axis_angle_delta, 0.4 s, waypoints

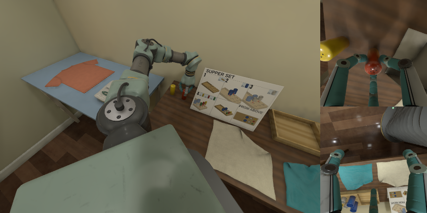R 392 -223 278, 0 0 -100, 0 100 0, 142, tips 0 -82 147, 71 41 147, -71 41 147. L 469 528 68, 0 0 -100, 100 -10 0, 35, tips 0 25 147, 22 -13 147, -22 -14 147. Base. Head 65 50. Camera 58 71 602, 27 59 -77, 91 -42 0

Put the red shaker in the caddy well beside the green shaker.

right position: 0.0 0.0 0.0
left position: 0.0 0.0 0.0; gripper: 1.7; thumb: 0.0 -2.2 -1.2; index: -2.7 1.6 -1.7; middle: 2.6 1.5 -1.6
base: 0.0 0.0 0.0
